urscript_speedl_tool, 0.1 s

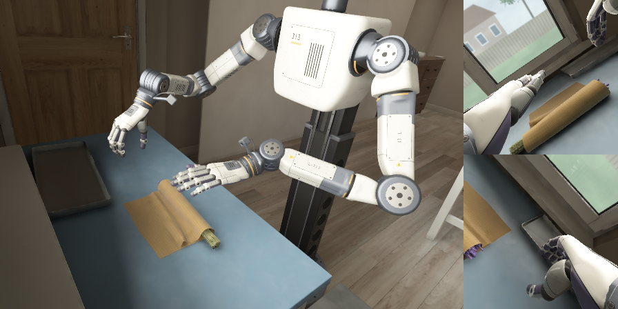R -263 455 859, 1 100 0, -61 1 -79, 62, tips 15 8 124, 21 85 125, 4 85 125, -13 86 121, -28 88 109. L -29 481 682, -50 86 -15, 75 51 42, 30, tips 64 -99 77, 26 -138 103, 4 -150 106, -17 -139 104, -40 -116 92. Base. Camera 556, 5 45 89, 99 -11 0

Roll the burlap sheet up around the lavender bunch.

speedl(in_tool([0.000, 0.000, 0.000, 0.00, 0.00, 0.00]), a=5) # right
rq_move(90) # right
set_thumb([0.000, 0.000, 0.000]) # right
set_index([0.000, 0.000, 0.000]) # right
set_middle([0.000, 0.000, 0.000]) # right
set_ring([0.000, 0.000, 0.000]) # right
set_little([0.000, 0.000, 0.000]) # right
speedl(in_tool([0.000, 0.000, 0.000, 0.00, 0.00, 0.00]), a=5) # left
rq_move(174) # left
set_thumb([-0.023, -0.008, 0.003]) # left
set_index([0.004, -0.019, -0.021]) # left
set_middle([0.004, -0.007, -0.011]) # left
set_ring([-0.004, -0.023, -0.024]) # left
set_little([0.005, -0.015, -0.013]) # left
set_base([0.000, 0.000, 0.00])
